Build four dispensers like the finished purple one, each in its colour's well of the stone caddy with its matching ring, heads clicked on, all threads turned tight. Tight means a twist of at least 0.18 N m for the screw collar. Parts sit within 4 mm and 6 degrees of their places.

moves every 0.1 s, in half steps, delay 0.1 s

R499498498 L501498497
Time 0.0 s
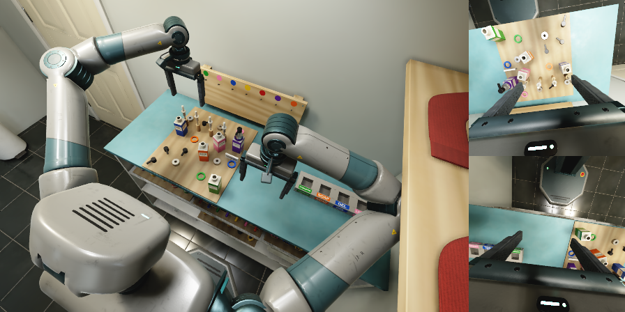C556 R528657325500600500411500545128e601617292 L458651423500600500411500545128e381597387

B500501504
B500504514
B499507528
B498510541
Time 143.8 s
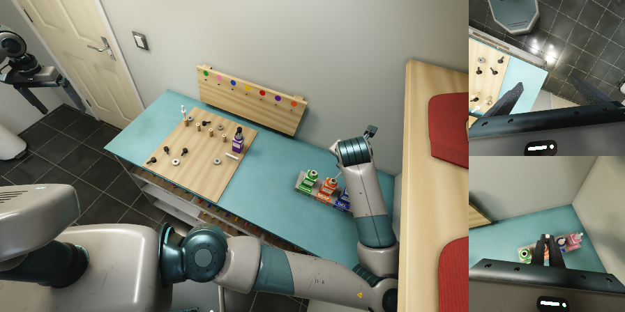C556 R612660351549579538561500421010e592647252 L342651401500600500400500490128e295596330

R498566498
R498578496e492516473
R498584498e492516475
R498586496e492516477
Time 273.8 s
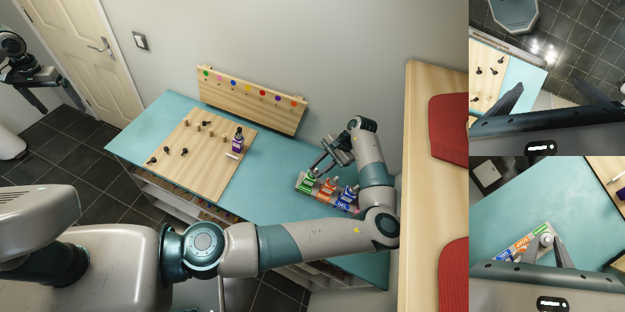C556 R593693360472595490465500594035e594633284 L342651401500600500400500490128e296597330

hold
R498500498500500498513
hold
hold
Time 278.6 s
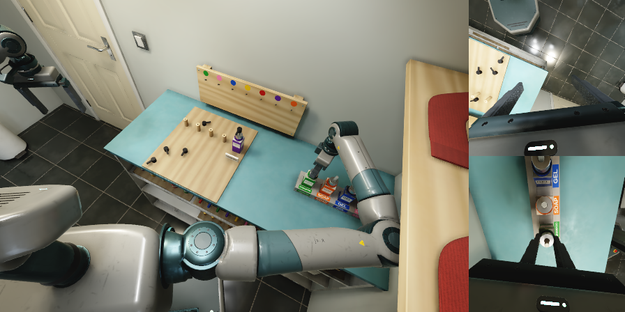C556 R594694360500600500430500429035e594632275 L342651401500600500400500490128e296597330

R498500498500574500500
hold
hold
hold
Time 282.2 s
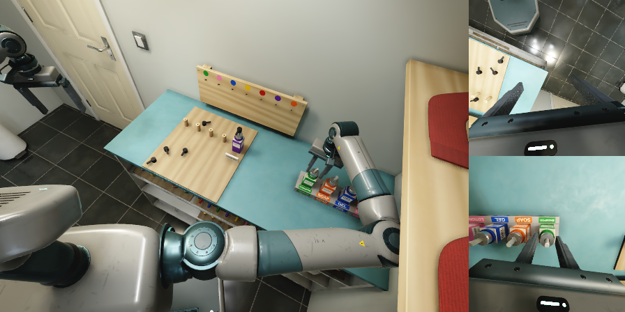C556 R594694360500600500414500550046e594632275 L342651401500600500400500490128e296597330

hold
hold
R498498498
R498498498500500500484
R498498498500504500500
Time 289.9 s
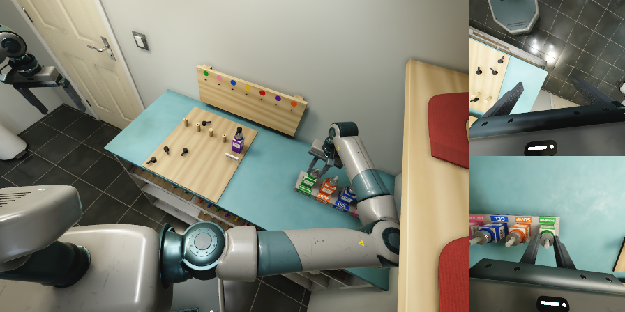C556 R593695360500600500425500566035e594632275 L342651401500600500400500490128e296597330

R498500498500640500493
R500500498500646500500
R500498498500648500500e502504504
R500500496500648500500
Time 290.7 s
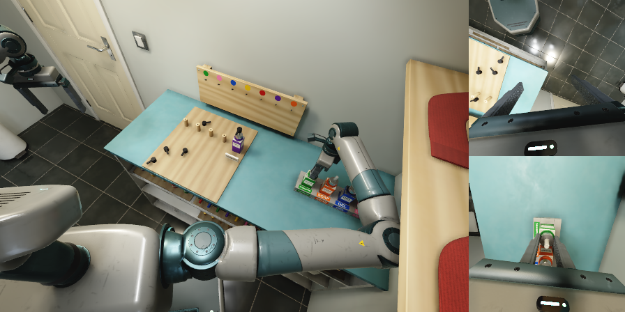C556 R594695360500600500569500572035e594632275 L342651401500600500400500490128e296597330

R498500496498648500500
R498500496498648500500
R498500496498648500500
R498500496500648500500
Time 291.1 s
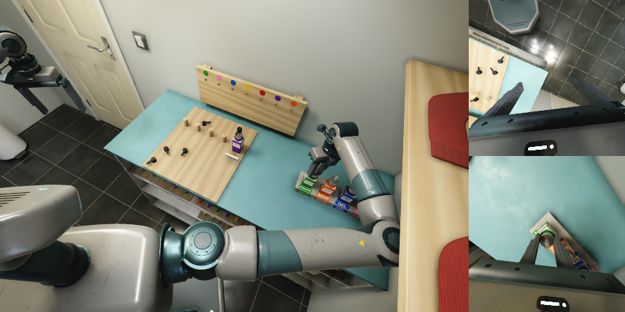C556 R594695360500600500600500509035e594632275 L342651401500600500400500490128e296597330

R498500496500648500500
R498500496500648500500e501504506
R498500498498648500500
R498500498498648500500
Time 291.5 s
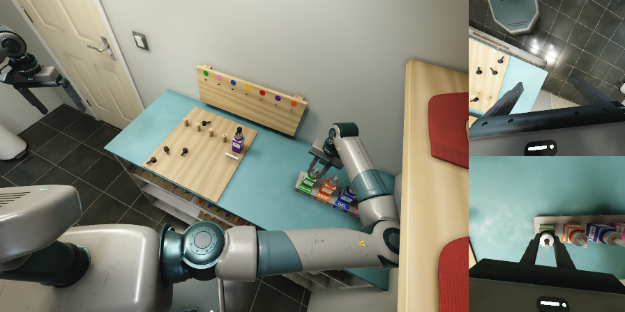C556 R594695360500600501574501433035e594632274 L342651401500600500400500490128e296597330

R498500498498648500500
R498500498498648500500
R498500496500644500500e502504504
R498500496500630500500
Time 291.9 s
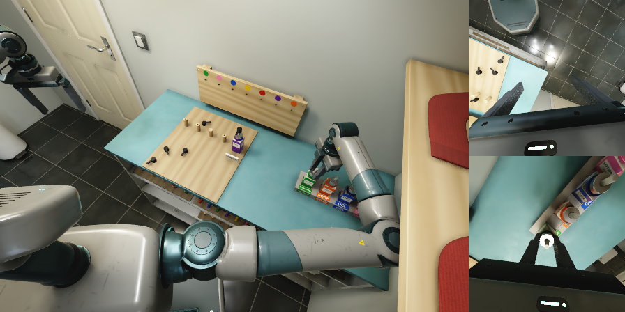C556 R594695360500600500501500400035e594632275 L342651401500600500400500490128e296597330

R496498496498612500500
R496498498498594500500
R498498498498580500500
R498498498500570500500
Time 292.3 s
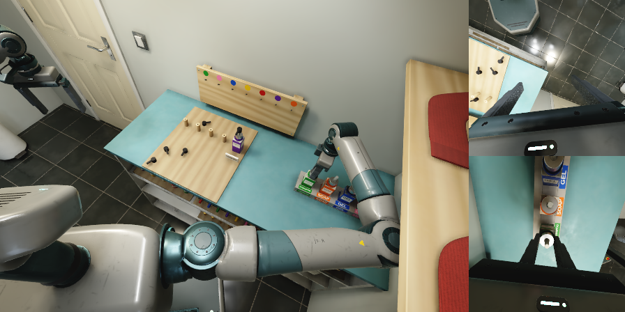C556 R594696360500600500444500417036e594632275 L342651401500600500400500490128e296597330

R498498496500562500500
R498498496500544500500
hold
hold
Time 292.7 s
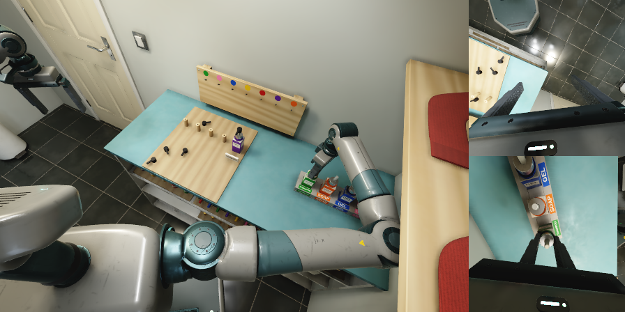C556 R594696360500600500421500438035e594632275 L342651401500600500400500490128e296597330

hold
R498498498500504500500
hold
hold
R498498498500502500512
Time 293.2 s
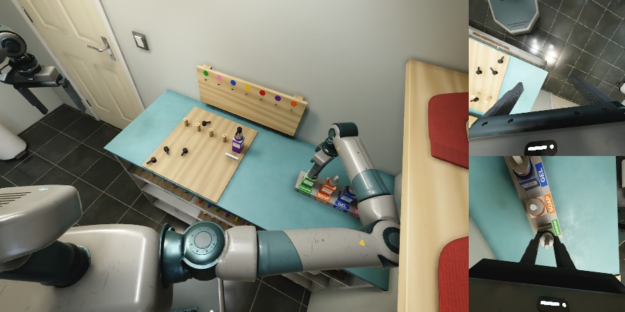C556 R594696360500600500420500440035e594632275 L342651401500600500400500490128e296597330

hold
hold
hold
R496492498
R496470498
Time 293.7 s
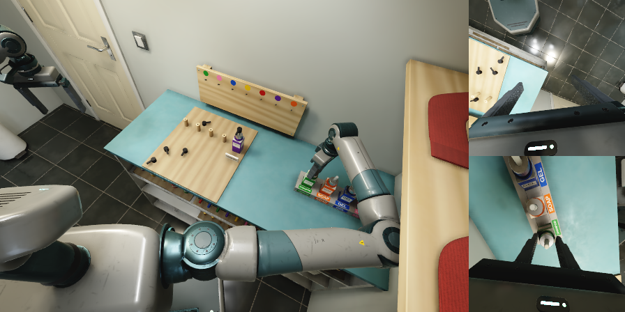C556 R594696360500600500420500440047e594632275 L342651401500600500400500490128e296597330

R490442499500498500500
R472414503500494500500
R445398507500488500500
R408410514500480500500
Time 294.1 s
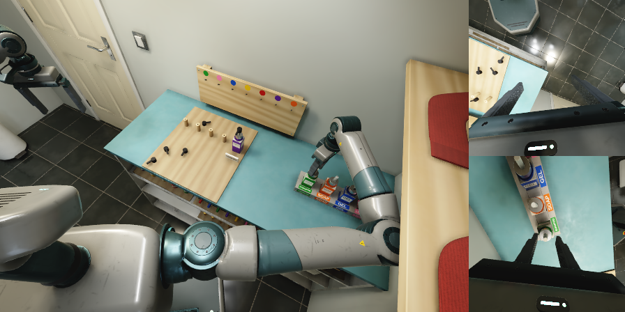C556 R590685361500600500421500438047e594631277 L342651401500600500400500490128e296597330

R378432519500472500500
R353466523500464500500
R341492524500458500500
R337514523500456500500e486506583
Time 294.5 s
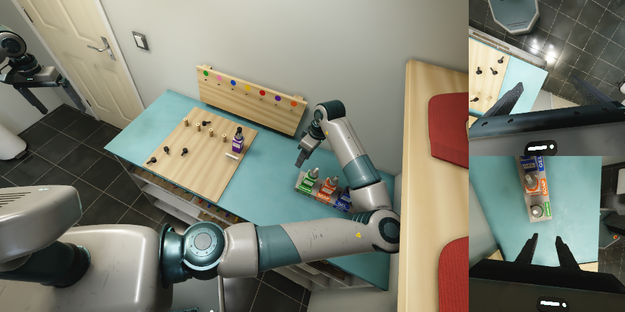C556 R572677364500600500431500427047e594632283 L342651401500600500400500490128e296597330

R335526523500454500500e484504593
R333534523500452502500e477504600 Le502496504
R333538523498452502500e468508612
R335536525500452502500e461512621
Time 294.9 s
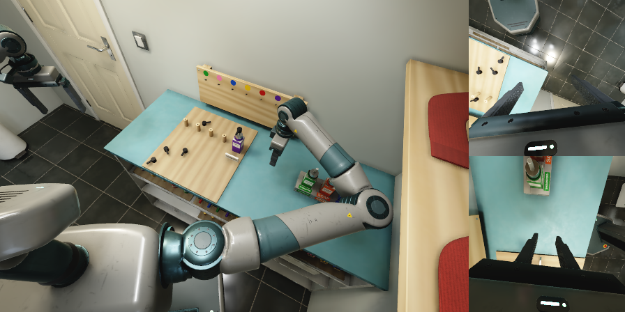C556 R543682369501600500455500410047e590633301 L342651401500600500400500490128e295596330

R335536525500452502500e454512628
R335536523500452502500e444512632
R335536523500452502500
R335536523500454502500
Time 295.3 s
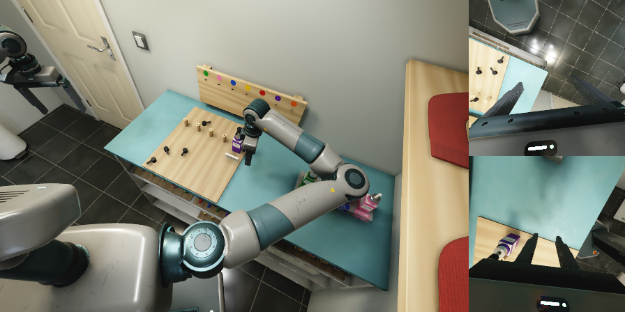C556 R520687373501600500478500403047e585634317 L342651401500600500400500490128e296596330

R335536523500454502500
R335536523500454502500
R335536525500452502500
R337536525502452502500e379526622
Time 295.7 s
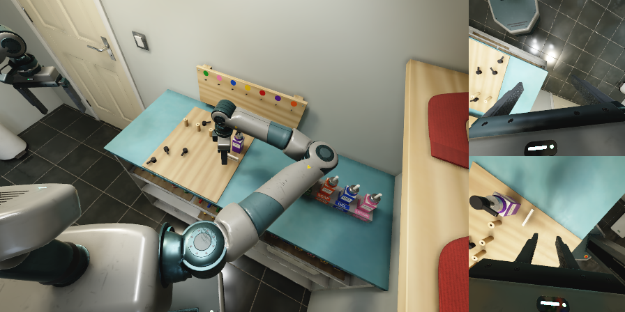C556 R493693378500600499503499400047e571638339 L341651401500600500400500490128e296596330

R337536525502452502500e369520615
R337536523502452500500
R337536523502454500500
R337536523502454502500
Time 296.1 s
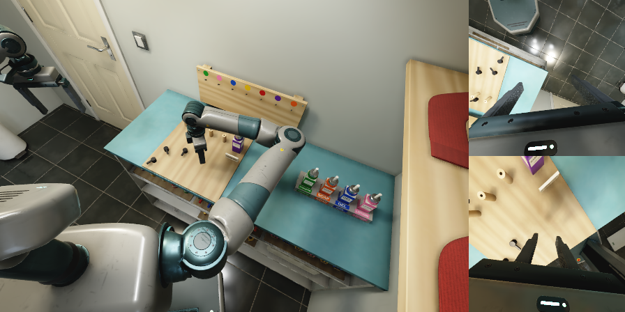C556 R464700383501600499533499406047e545642362 L341651401500600500400500490128e295596330

R337536525502454502500
R337538525500454502500
R339538524500456502500
R343536522502462502500
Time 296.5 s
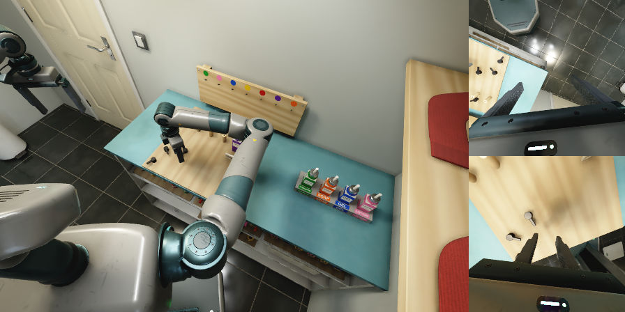C556 R441706387501600499553499415047e527646371 L341651401500600500400500490128e295596330

R353532523502472502500
R374528519502480502500
R396522517
R427516511502494500500
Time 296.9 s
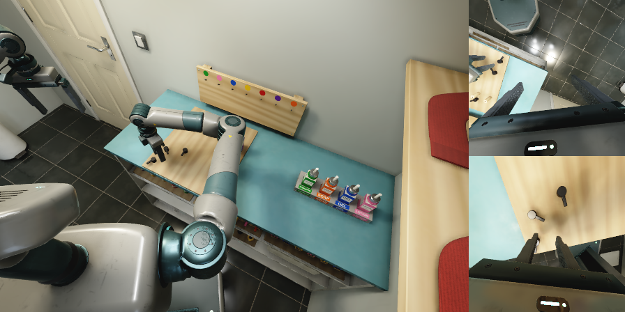C556 R418711390500600499566499425047e503649377 L341651401500600500400500490128e295596330

R451510508
hold
R490502501
hold
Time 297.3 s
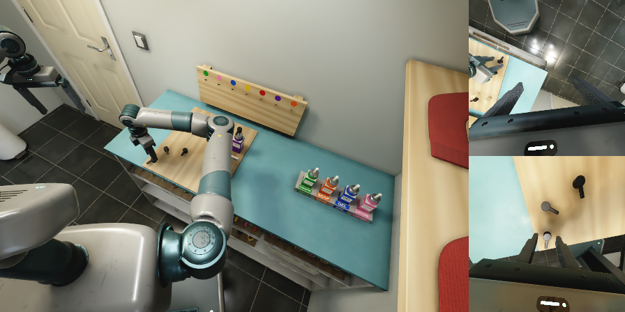C556 R409713392501600499568499426047e493650378 L341651401500600500400500490128e295596330

hold
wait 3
R506498499
hold
hold
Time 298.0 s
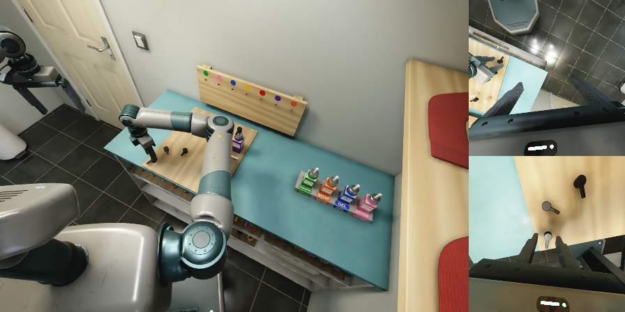C556 R409713392501600500567499426047e493650378 L341651401500600500400500490128e295596330

hold
hold
R504516498
R504532498
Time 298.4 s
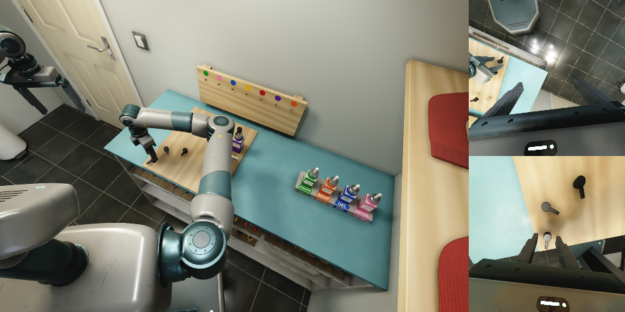C556 R410714392500600500567499426047e493650378 L341651401500600500400500490128e295596330

R504542496e502520496
R504540498
R504528498
hold
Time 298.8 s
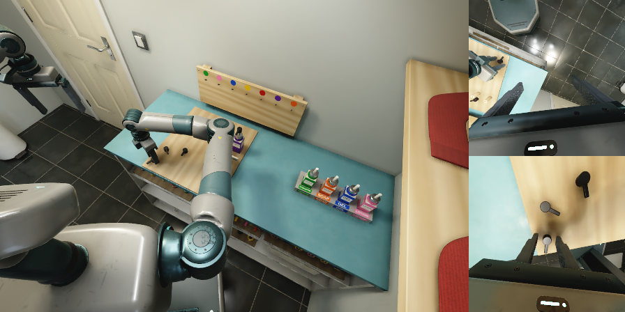C556 R410720392501600500567499426047e494653378 L341651401500600500400500490128e295596330

hold
hold
hold
R502498498500500500460
R502498498500500500460
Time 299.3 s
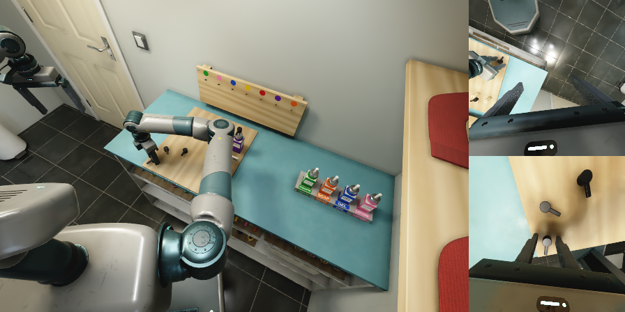C556 R410721392500600500567499426047e494654377 L341651401500600500400500490128e295596330

R502498498500500502465
hold
R502494498
R510474495
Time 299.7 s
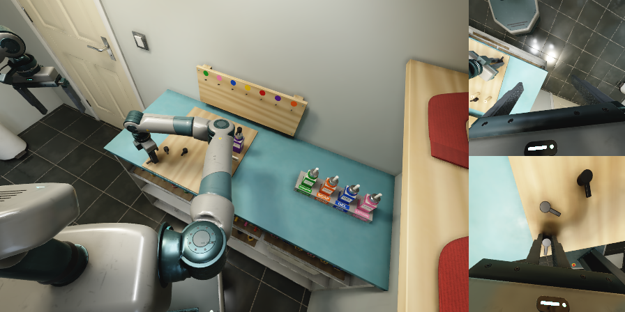C556 R410721392500600500567500426023e494654377 L341651401500600500400500490128e295596330

R523452492
R562442481502500498500
R601442471502498498500
R638452462502496496500
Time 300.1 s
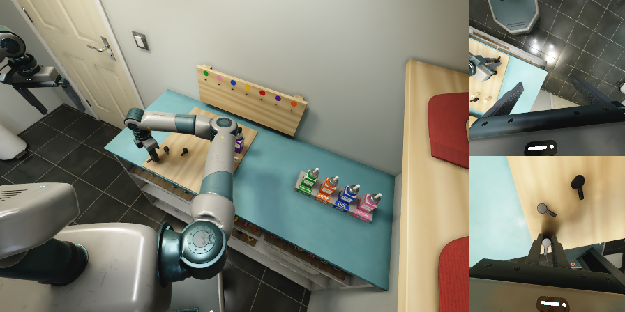C556 R413716391500600500567500426023e498651378 L341651401500600500400500490128e295596330

R660460458502496496500
R669466455503494494500
R673468453503494492500
R673470451505492492500e650472437
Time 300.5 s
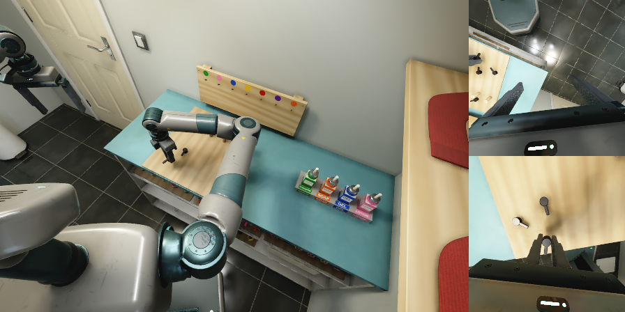C556 R436709385501600503569501428023e520647373 L341651401500600500400500490128e295596330

R673470451505492492500e651472425
R675470452505492492500e648470413
R675470452505492490500e648474401
R675470454507492491500e645474387
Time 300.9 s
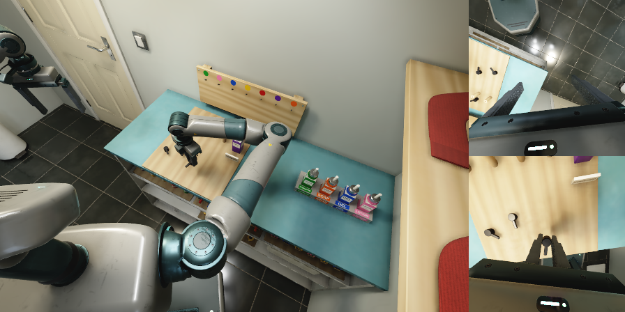C556 R467704377505600506572501431023e551642358 L341651401500600500400500490128e295596330

R675470454507492491500e640476372
R673470453507494493500e633474357
R671470453507494493500
R671468453507494493500
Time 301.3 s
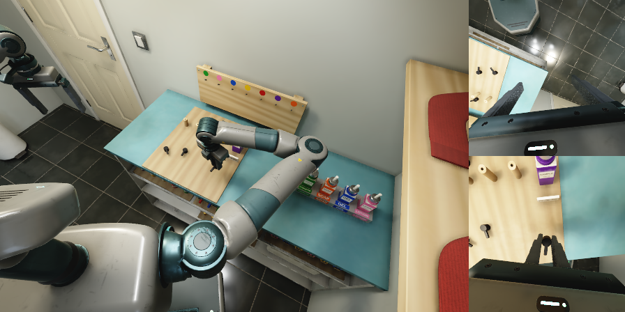C556 R492700371508599510575501434023e568638342 L341651401500600500400500490128e295596330

R671468453507492493500
R671468453507492493500
R671470453507492493500
R671468453507492491500
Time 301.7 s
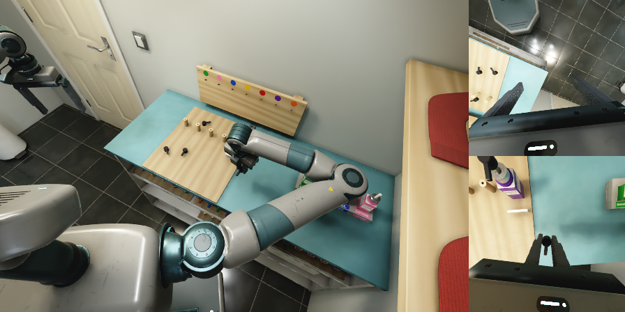C556 R520695364511598514578501437023e586635313 L342651401500600500400500490128e296597330

R671468453509492491500
R669468453509492493500
R669468453509494493500e510494322
R669468453509492493500
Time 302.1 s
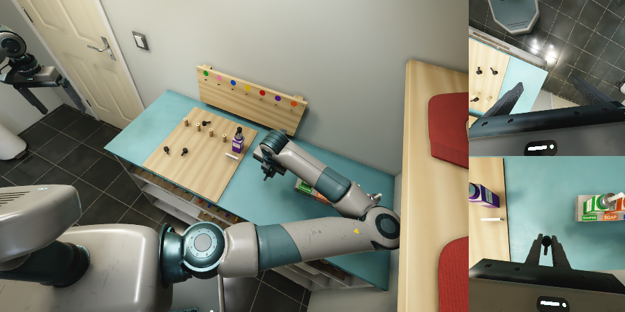C556 R547690357514597519581500441023e594633280 L342651401500600500400500490128e296597330

R669468455509492493500
R671468453509492493500
R671468453509492493500e478502384
R669466453509492493500e479510404
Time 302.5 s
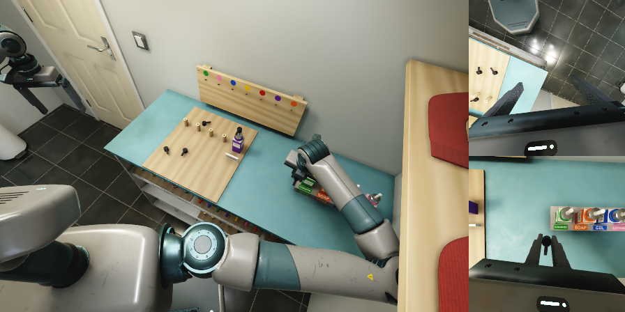C556 R575686350515596524583501444023e593632254 L342651401500600500400500490128e296596330

R669466455509492493500e479510422
R669468455509494493500e482510436
R669468453509494491500e486508455
R669468453509494493500e491508469
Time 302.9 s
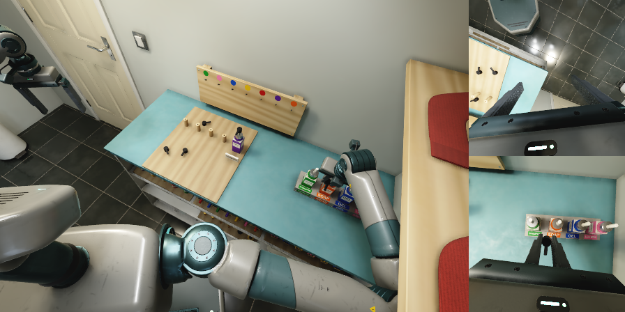C556 R606680342517594530586501448023e589634238 L342651401500600500400500490128e296596330

R669468455507494493500e495506486
R665472457507494495500e502502502
R654480458505496494500e505502514
R630502464
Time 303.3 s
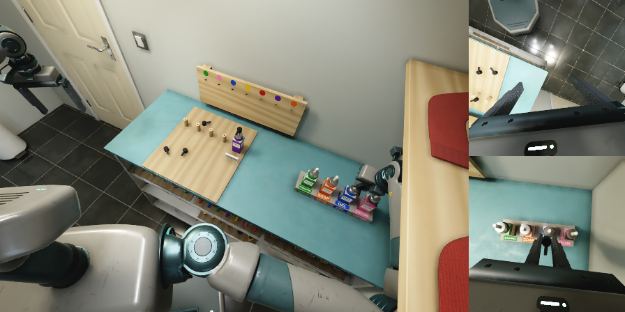C556 R633676335518592534588501452023e588635236 L342651401500600500400500490128e296596330

R599522471
R562532481500500496500
R533532491
R512520497
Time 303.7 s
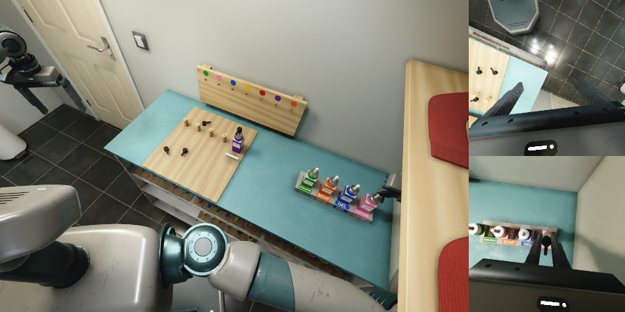C556 R648678331519592535588501452023e589635238 L342651401500600500400500490128e296596330

R502510498
hold
hold
hold
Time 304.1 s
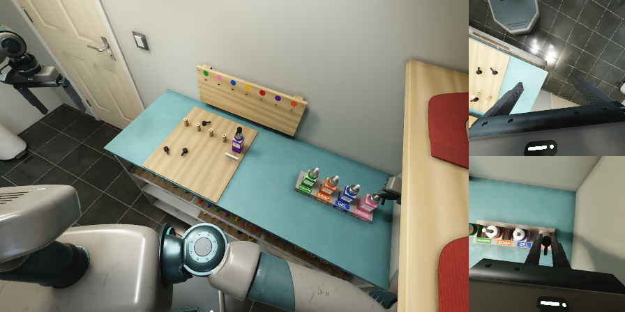C556 R650681330520592535588500452023e589636238 L342651401500600500400500490128e296596330

hold
hold
R496496500
R494496499
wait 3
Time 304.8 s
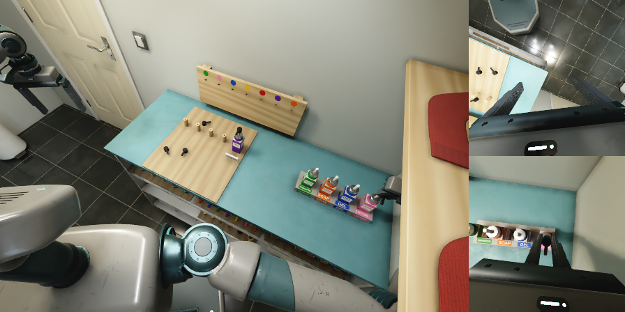C556 R649681331520592535588500452023e589636238 L342651401500600500400500490128e296596330

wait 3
R498502502502502500500
R499506506502504500500
R499508506
R498506504
R500502502500502500500
